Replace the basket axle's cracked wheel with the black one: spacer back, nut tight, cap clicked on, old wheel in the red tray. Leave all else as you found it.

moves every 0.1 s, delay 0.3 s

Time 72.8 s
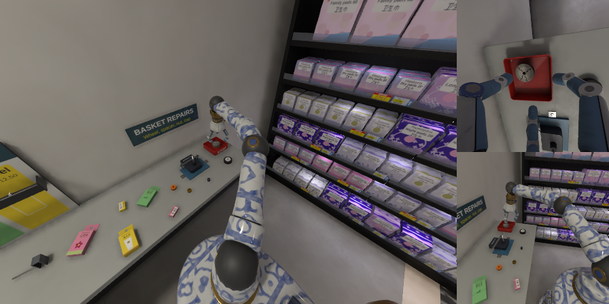C542 R484641435497598521516522404074t500454646i539522647m461523647e529586350

R517517470491500499500
R511526481492500499500
R507530489494500499500
R503524495496500500500
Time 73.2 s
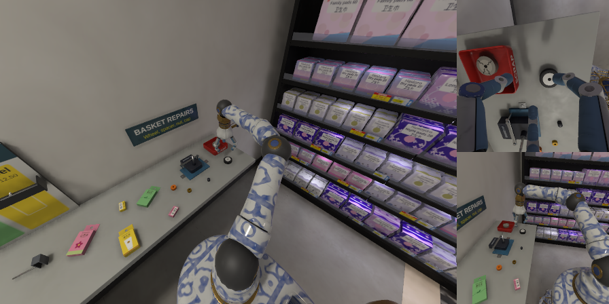C542 R494644417499600508516508402074t500454646i539522647m461523647e541584344

R501514499498500500500
R500506500
hold
hold
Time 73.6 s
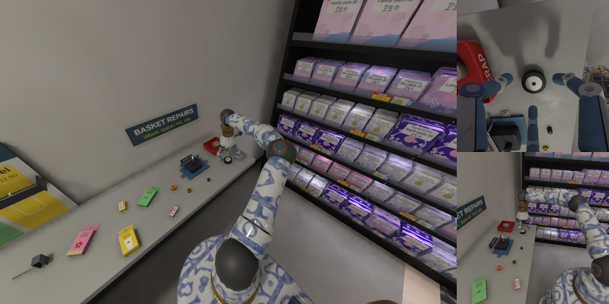C542 R497655413499600501516501401074t500454646i539522647m461523647e543588345

hold
hold
R500505498t500505496i496498495m504497495
R500510497
R500514497t500506495i495497494m505497494e504507501
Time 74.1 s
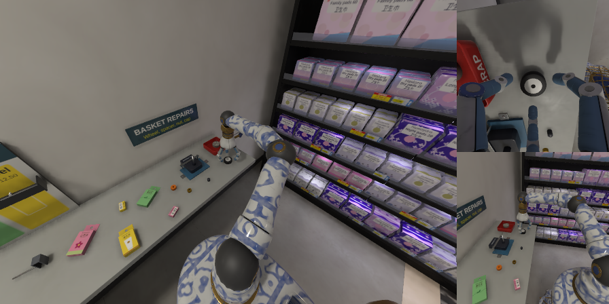C542 R497656413500600501517501401074t500454646i539522647m461523647e543588345

R500515498t500505494i495497494m504498494e504510502
R500514499t500505493i496497494m504498494
R501510499t500504495i496498494m504498494
R500507499t500502498i496498495m504498495
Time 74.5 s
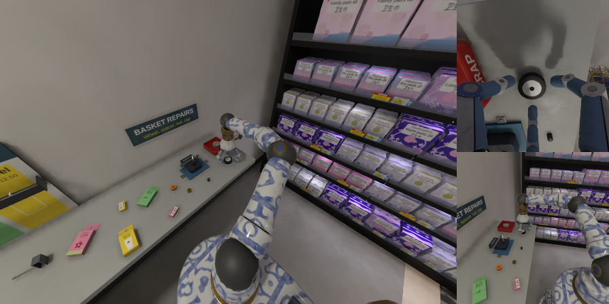C542 R497660412500600500517501401061t500461641i534519641m467519641e544591345

R500505500t500497504i496498497m504498497
Rt500496506i496498499m504498499
Rt500498503i500500499m501500500
Rt500504499i495497498m505497498
